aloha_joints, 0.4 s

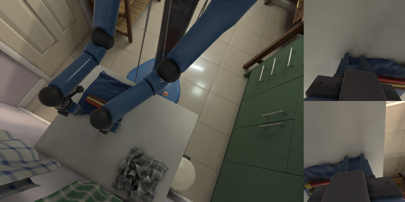R joints 1 28 72 0 -100 0, 604 -223 795, 0 0 -100, -1 -100 0, 32. L joints -25 37 58 0 -95 25, 592 -24 795, 0 0 -100, 0 -100 0, 31. Torso joints 635. Base. Camera 605 140 1521, -30 -6 -95, -45 89 8
[-0.437, 0.637, 1.016, 0.001, -1.651, 0.435, 0.34, 0.012, 0.492, 1.263, -0.003, -1.751, -0.005, 0.34, 0.635, 0.000, 0.000, 0.000]

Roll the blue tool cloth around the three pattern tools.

[-0.437, 0.639, 1.007, 0.001, -1.643, 0.435, 0.34, 0.012, 0.492, 1.257, -0.003, -1.744, -0.004, 0.34, 0.635, 0.000, 0.000, 0.000]
